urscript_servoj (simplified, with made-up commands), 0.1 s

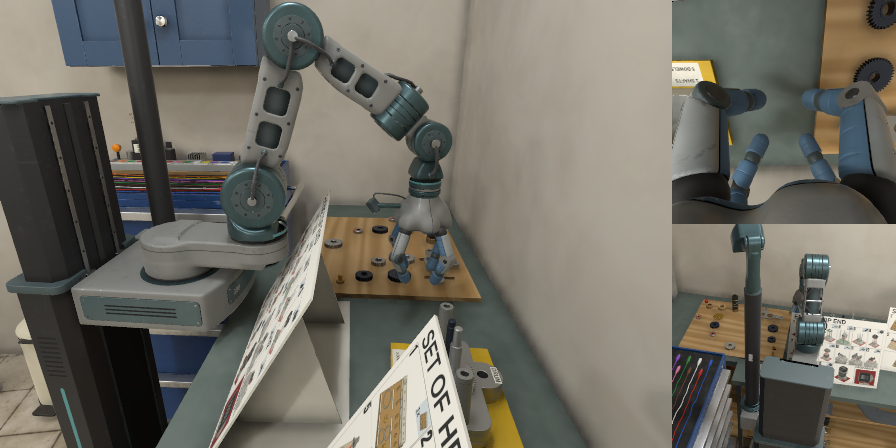R joints 2 -13 9 123 0 48 -34, 535 52 910, 0 0 -100, 71 70 0, 60, tips 0 -39 157, 40 0 157, 0 39 157, -40 0 157. Torso joints 573. Base. Camera 447 -700 1292, -10 93 -36, 99 11 0
servoj([0.0390, -0.2322, 0.1635, 2.1454, 0.0074, 0.8296, -0.5873])
rq_move(160)
set_thumb([0.000, -0.039, 0.157])
set_index([0.040, 0.000, 0.157])
set_middle([0.000, 0.039, 0.157])
set_ring([-0.040, 0.000, 0.157])
set_torso([0.573])
set_base([0.000, 0.000, 0.0000])

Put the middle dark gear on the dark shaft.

servoj([-0.0474, -0.2605, 0.1447, 2.2315, 0.0023, 0.7624, -0.4703])
set_index([0.039, 0.000, 0.157])
set_middle([0.000, 0.040, 0.157])
set_ring([-0.039, 0.000, 0.157])
